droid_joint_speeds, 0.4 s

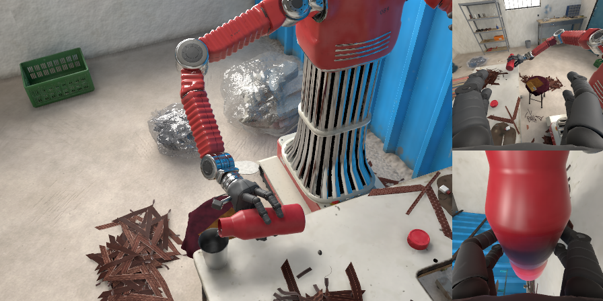R joints 48 81 -71 82 -124 -30 17, 624 -555 868, 96 26 -7, -2 -17 -99, 48, tips 18 -32 144, 18 32 146, -18 38 146, -18 -36 146. L joints 69 26 -20 104 -70 85 -119, 476 45 1179, -8 -95 -31, -99 12 -11, 126, tips 18 74 147, 18 -74 147, -18 -74 147, -18 74 147. Torso joints 342. Camera 1238 -830 1816, -68 19 -71, 33 94 -6

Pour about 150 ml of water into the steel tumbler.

[0.00, 0.01, 0.01, 0.01, 0.02, -0.03, 0.06, 0.73, 0.000, 0.000, 0.000, 0.000, 0.000, 0.000, 0.000, 0.000, 0.000, 0.000, 0.000, 0.000, 0.00, 0.00, 0.00, 0.00, 0.00, 0.00, 0.00, 0.00, 0.000, 0.000, 0.000, 0.000, 0.000, 0.000, 0.000, 0.000, 0.000, 0.000, 0.000, 0.000, 0.000]
